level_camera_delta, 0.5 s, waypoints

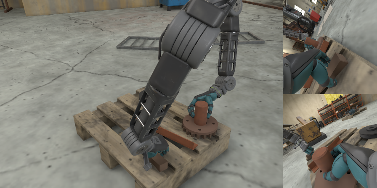R 241 591 868, -21 50 -84, -97 0 24, 47, tips 15 16 124, 24 78 125, 6 78 125, -10 42 56. L 21 640 672, -20 90 38, -86 2 -52, 51, tips 15 -14 125, 23 -80 125, 6 -80 125, -10 -41 66. Base. Camera 780, -2 48 88, 100 4 0

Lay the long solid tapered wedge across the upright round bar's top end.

R501500502500500500485t501529493i498486498m499486496r499501500 L500504502499500502471t500490500i500514500m500517500r500500500 B500500500
